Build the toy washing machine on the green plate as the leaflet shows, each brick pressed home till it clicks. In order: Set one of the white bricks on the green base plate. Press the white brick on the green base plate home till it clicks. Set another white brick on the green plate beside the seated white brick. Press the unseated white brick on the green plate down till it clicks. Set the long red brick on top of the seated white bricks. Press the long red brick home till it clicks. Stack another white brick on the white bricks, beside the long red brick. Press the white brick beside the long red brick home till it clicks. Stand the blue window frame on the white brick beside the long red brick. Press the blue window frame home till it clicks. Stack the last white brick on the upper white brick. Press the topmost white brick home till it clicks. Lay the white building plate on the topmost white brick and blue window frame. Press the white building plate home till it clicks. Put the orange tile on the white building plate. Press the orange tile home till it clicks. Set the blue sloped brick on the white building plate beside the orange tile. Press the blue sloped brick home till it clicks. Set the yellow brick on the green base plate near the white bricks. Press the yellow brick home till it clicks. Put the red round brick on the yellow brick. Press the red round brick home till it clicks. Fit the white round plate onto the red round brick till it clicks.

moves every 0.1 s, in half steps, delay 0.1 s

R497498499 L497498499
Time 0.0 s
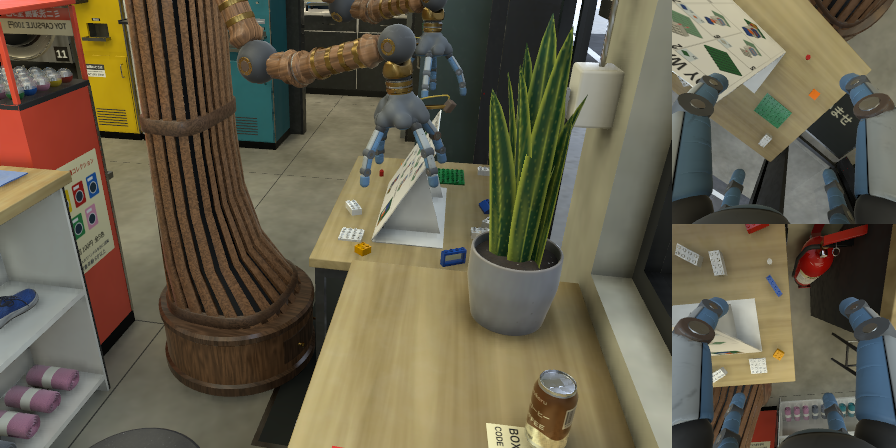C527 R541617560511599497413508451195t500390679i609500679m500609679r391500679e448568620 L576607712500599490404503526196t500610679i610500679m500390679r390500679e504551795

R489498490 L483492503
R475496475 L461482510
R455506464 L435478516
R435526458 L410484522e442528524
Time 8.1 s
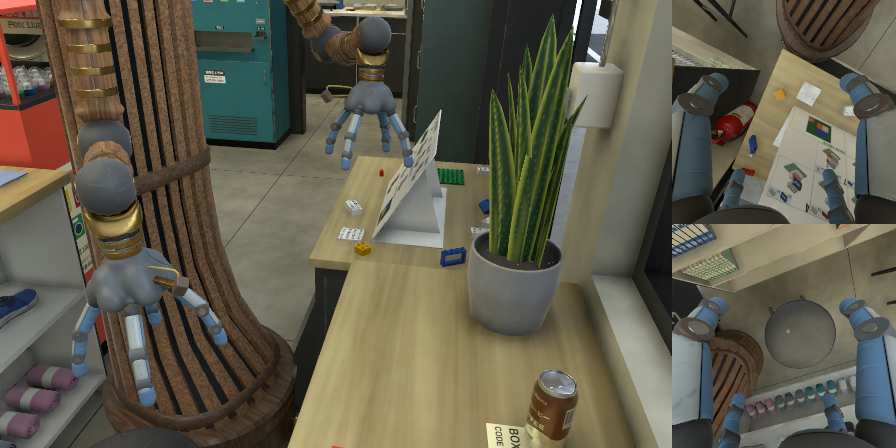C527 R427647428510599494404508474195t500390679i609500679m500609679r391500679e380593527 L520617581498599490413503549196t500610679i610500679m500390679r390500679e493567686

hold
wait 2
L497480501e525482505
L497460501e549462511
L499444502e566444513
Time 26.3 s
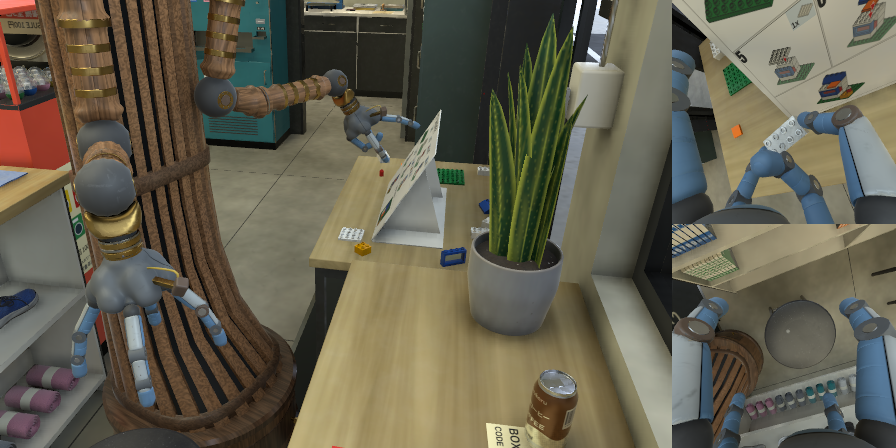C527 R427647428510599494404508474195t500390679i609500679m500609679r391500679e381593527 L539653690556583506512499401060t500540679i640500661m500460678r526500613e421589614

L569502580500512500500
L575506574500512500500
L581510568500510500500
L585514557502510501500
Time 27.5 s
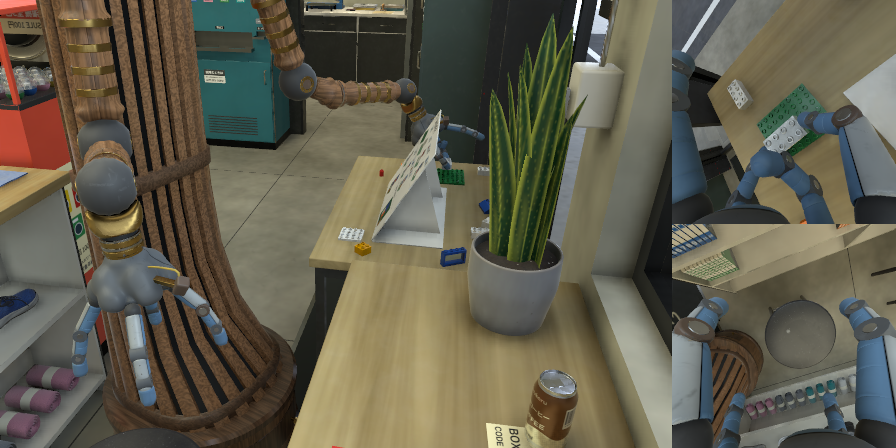C527 R427647428510599494404508474195t500390679i609500679m500609679r391500679e380593527 L596667705555583492486500401060t500540679i640500661m500460678r526500613e472587654

L523520476
L512516484500502500500
hold
hold
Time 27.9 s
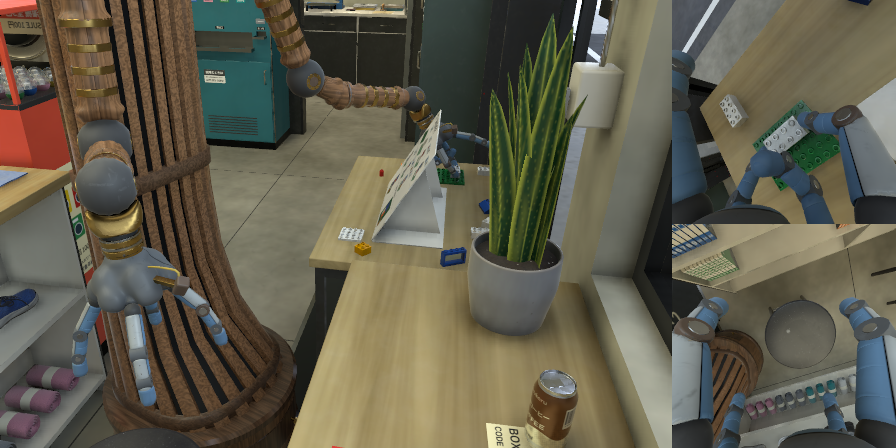C527 R427646428510599494404508474195t500390679i609500679m500609679r391500679e380593527 L601672701555583490483500401060t500540679i640500661m500460678r526500613e477585655

hold
L498498499
hold
L498500496
L498502492499500497500
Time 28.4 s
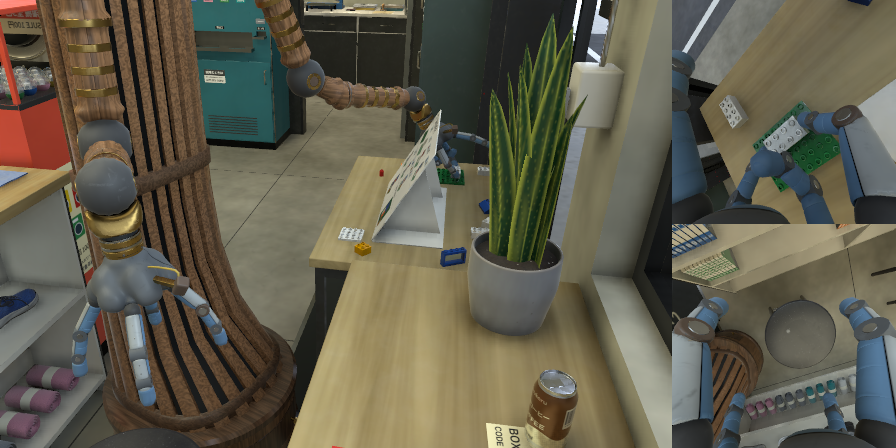C527 R427647428510599494404508474195t500390679i609500679m500609679r391500679e380593527 L601672701555583490483500401060t500540679i640500661m500460678r526500613e477585655

L497504494
L497502498
L498502499
L498504499
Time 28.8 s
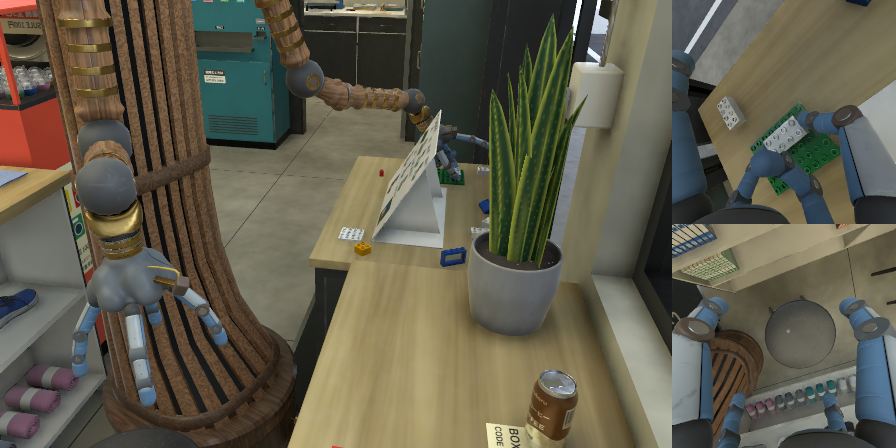C527 R427646428510599494404508474195t500390679i609500679m500609679r391500679e380593527 L601673700556582490483499401060t500540679i640500661m500460678r526500613e476586654

hold
hold
Lt500509500m500493500
Lt500513500m500494499
Lt500512499
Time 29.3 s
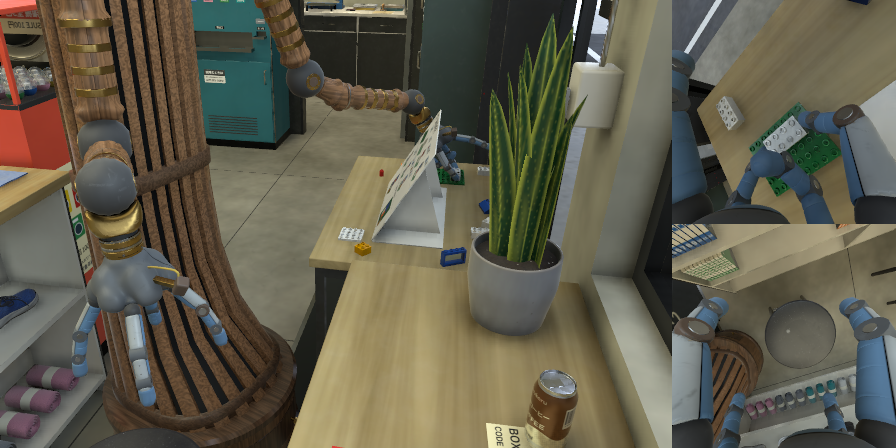C527 R427647428510599494404508474195t500390679i609500679m500609679r391500679e380593527 L601674700556582490484499401066t500544678i640500661m500458678r526500613e477586655

Lt500506500m500492500
Lt500499501m500494502
Lm500496502
hold
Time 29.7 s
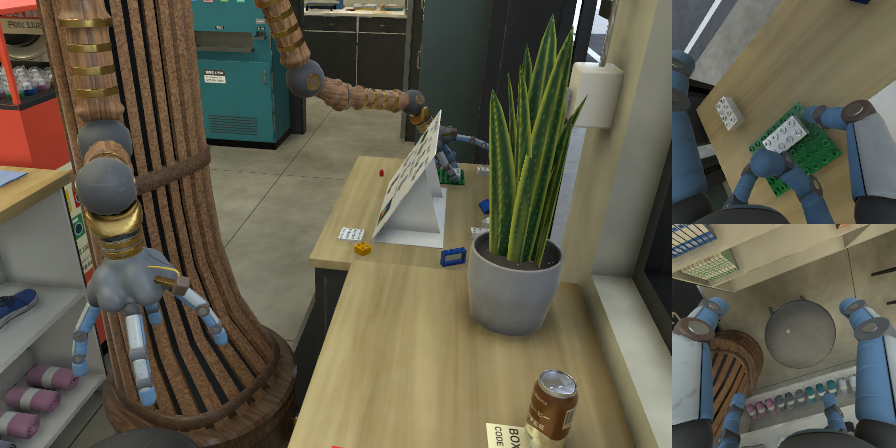C527 R427646428510599494404508474195t500390679i609500679m500609679r391500679e380593527 L601674700556582490483499401082t500551679i640500661m500450678r526500613e477586655

Lt500499500
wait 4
L497494498
hold
hold
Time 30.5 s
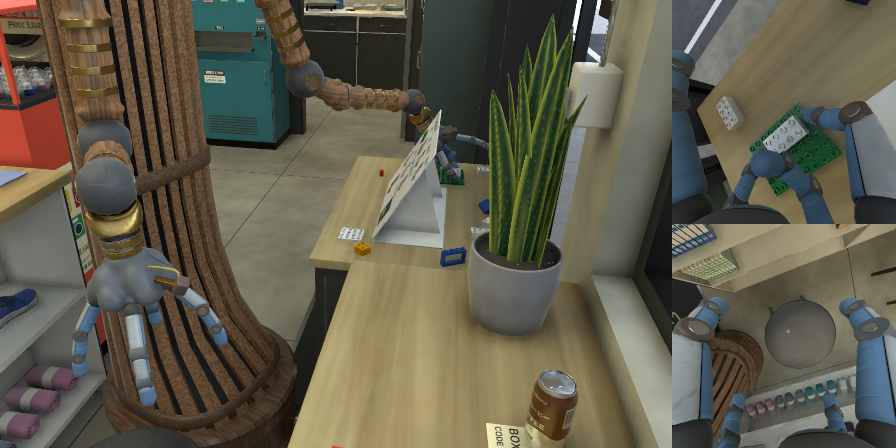C527 R427646428510599494404508474195t500390679i609500679m500609679r391500679e380593527 L601673699556582490484499401081t500550679i640500661m500450679r526500613e477586654

hold
L498480499
L500464504
L503468527e508494518
L506480550e522486534
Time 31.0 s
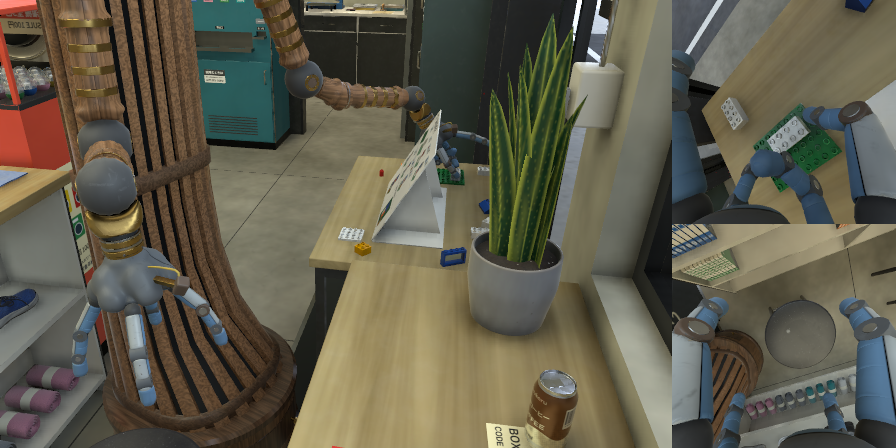C527 R427646428510599494404508474195t500390679i609500679m500609679r391500679e380593527 L602670700556582490483500401081t500550679i640500661m500450679r526500613e476586654

L506490552
L504500540
L501506526
L499510513
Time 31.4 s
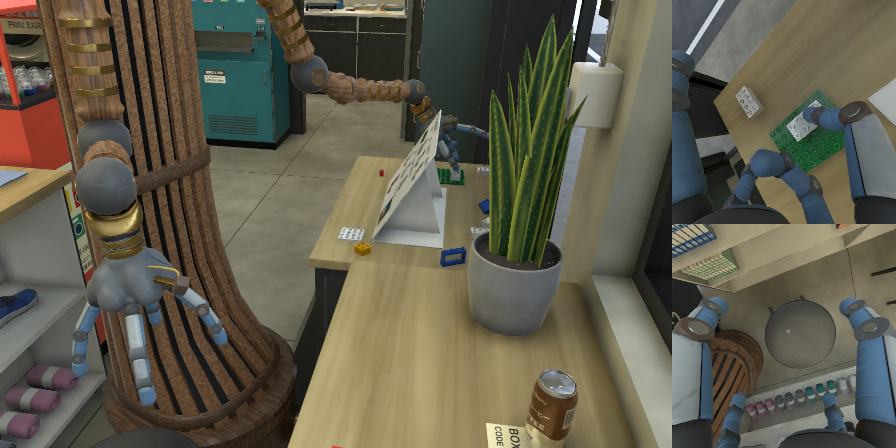C527 R427646428510599494404508474195t500390679i609500679m500609679r391500679e380593527 L603668710556582490483499401081t500550679i640500661m500450679r526500613e480583660

L499514506
L496516502
L494520503
L494526503t500499500
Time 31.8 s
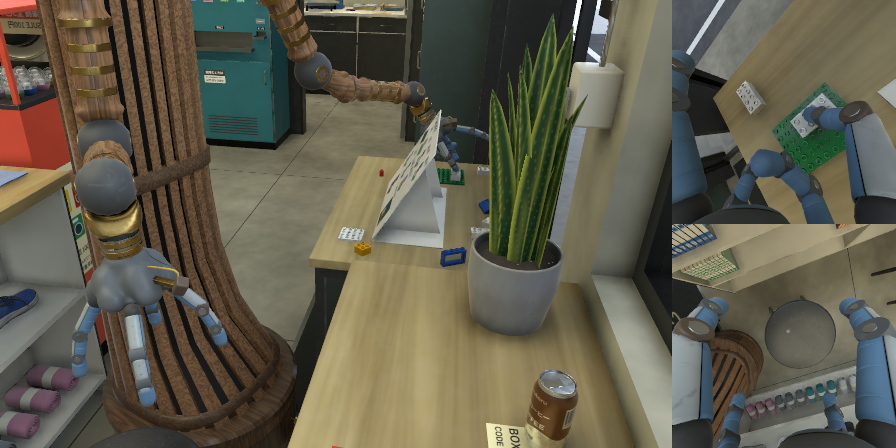C527 R427647428510599494404508474195t500390679i609500679m500609679r391500679e380593527 L604670712556582489483499401081t500550679i640500661m500450679r526500613e482582662

L494532503t500498500
L495532504t500498501
L495534501t500496501
L496530500t500494502
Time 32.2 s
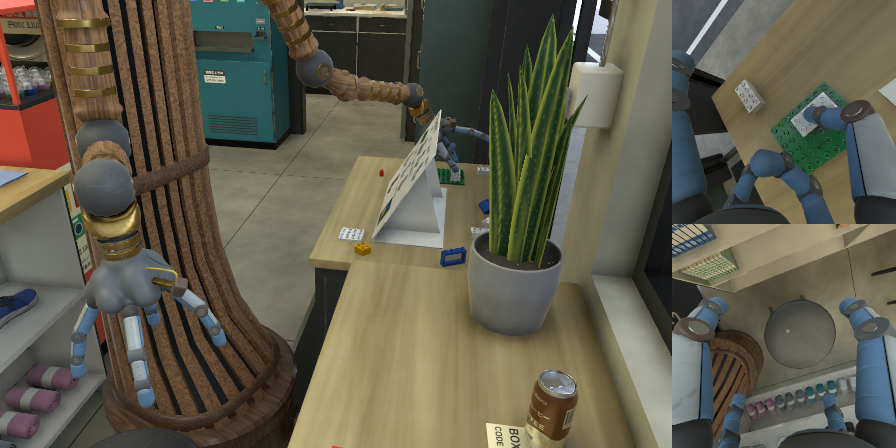C527 R427647428510599494404508474195t500390679i609500679m500609679r391500679e380593527 L603671713557581487483496401082t500552678i640500661m500450679r526500613e484580664

L497518498510500503500t500493502
L498504496t500492501
L499494495
L499482495t500495497
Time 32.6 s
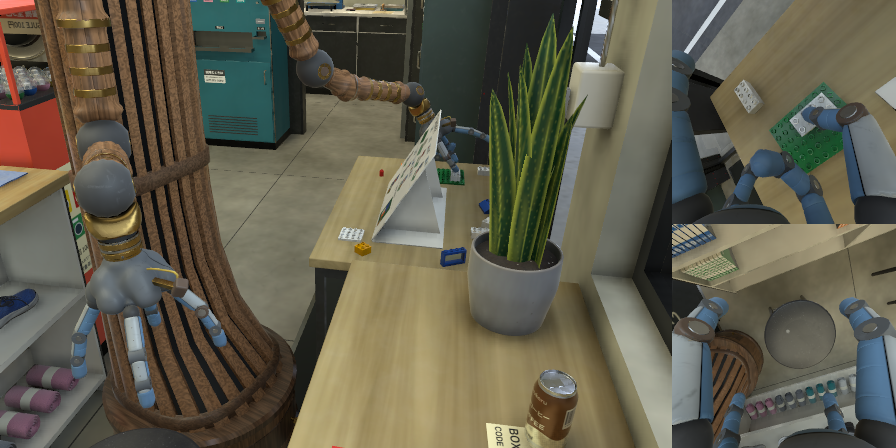C527 R427647428510599494404508474195t500390679i609500679m500609679r391500679e381593527 L603671712556582487483495401079t500548681i640500661m500450679r526500613e484581664

L499470497t500501497
L498466499t500505499
L497480498t500506501
L496492500t500504501
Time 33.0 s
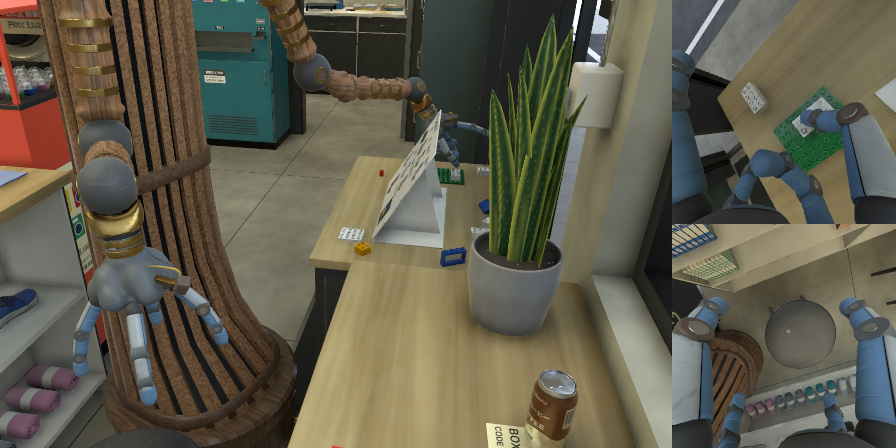C527 R428646428510599494404508474195t500390679i609500679m500609679r391500679e380593527 L603666712556582490484499401076t500545678i640500661m500450679r526500613e481583661

L497498501
hold
hold
hold
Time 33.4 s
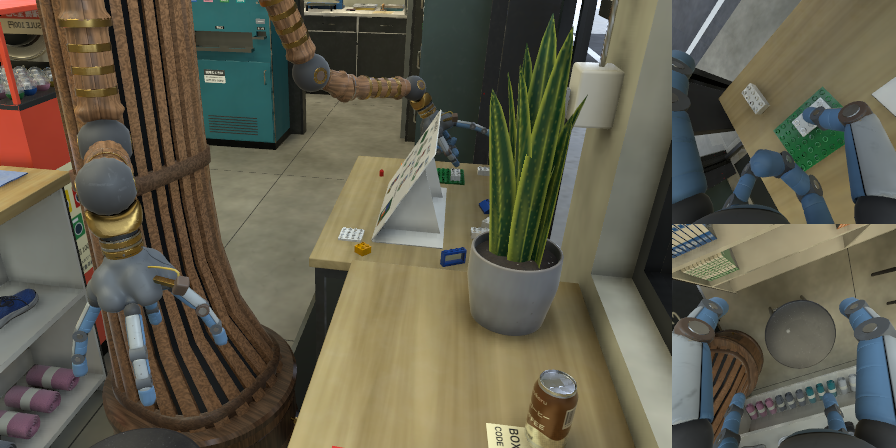C527 R427646428510599494404508474195t500390679i609500679m500609679r391500679e380593527 L603665712556583490483499401080t500549679i640500661m500450679r526500613e481583661

L498468499500504500500
L498438499500508500500
L497412501501514503500
L497398501501520503500
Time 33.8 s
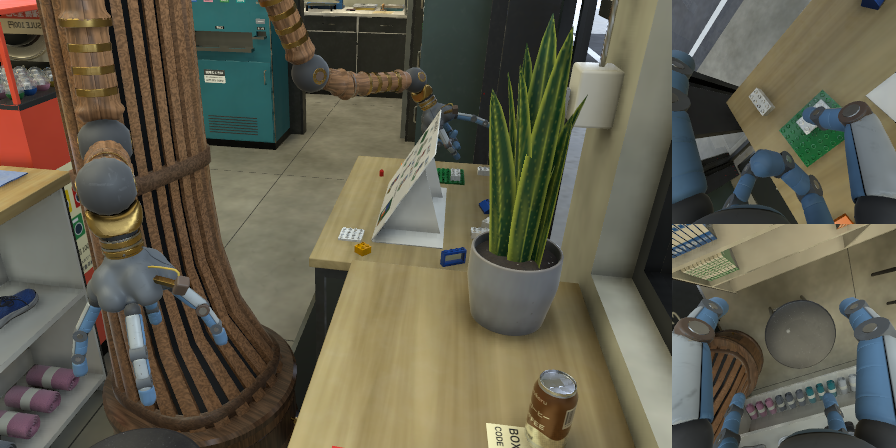C527 R427646428510599494404508474195t500390679i609500679m500609679r391500679e380593527 L603657712555583488479500402080t500549679i640500661m500450679r526500613e480583661

L502390501501524503500
L500390500500524504500e523482532
L499388502500524504500e525480536
L500388500500524504500e531476534
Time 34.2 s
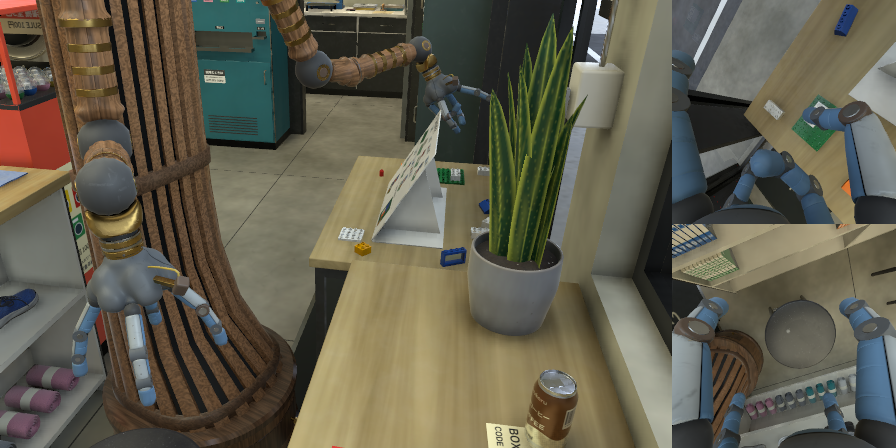C527 R427646428510599494404508474195t500390679i609500679m500609679r391500679e380593527 L603633712550584480463500407080t500549679i640500661m500450679r526500613e483581664

L499390490500524504500e533476531
L500396477501524503500e530476524
L499418446501524503500
L499442418500524504500
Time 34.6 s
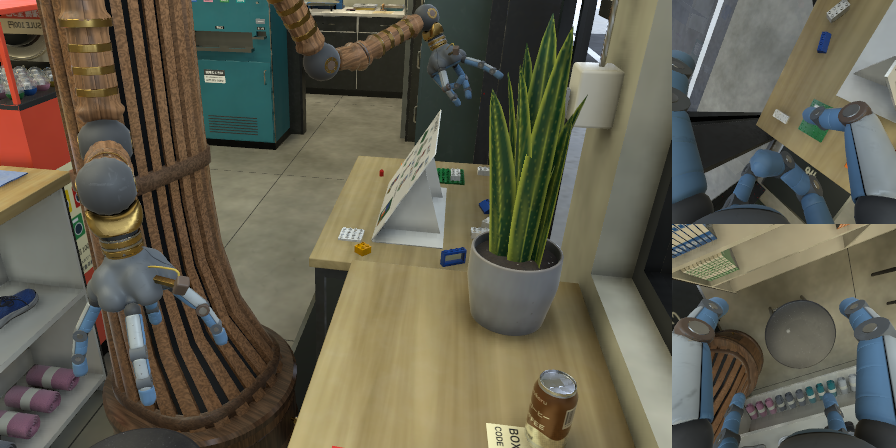C527 R427646428510599494404508474195t500390679i609500679m500609679r391500679e380593527 L603610708544586473447501415080t500549679i640500661m500450679r526500613e488577670

L499470400500526504500
L500488393501526503500
L499496391501524503500
L499498391502524504500
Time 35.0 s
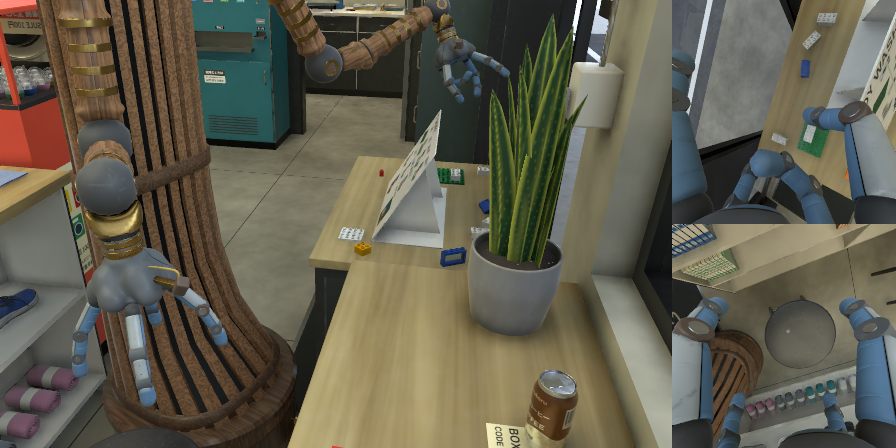C527 R427647428510599494404508474195t500390679i609500679m500609679r391500679e380593527 L603605686536587467433500426080t500549679i640500661m500450679r526500613e490577666

L498498392502524504500
L498498392501524503500
L498498392502522501500
L498498392502522501500e507504481
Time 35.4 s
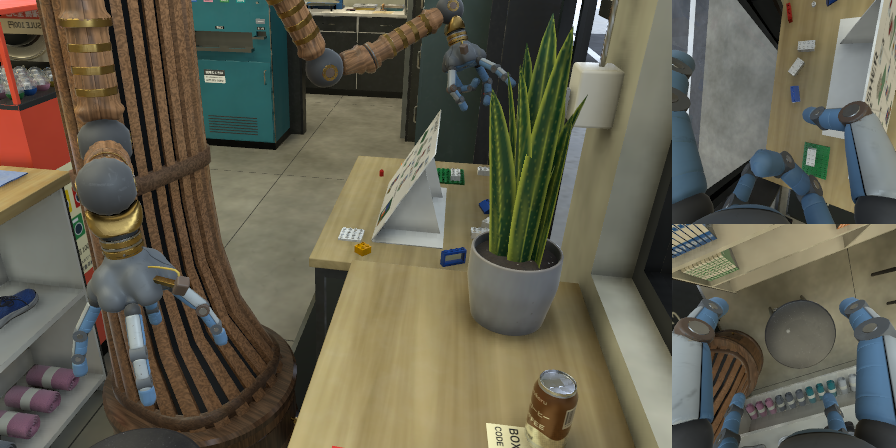C527 R427646428510599494404508474195t500390679i609500679m500609679r391500679e380593527 L603605662528589463420500439080t500549679i640500661m500450679r526500613e490579659

L498496392502524501500
L499496395502524501500
L498498392502524501500
L498498392502522501500
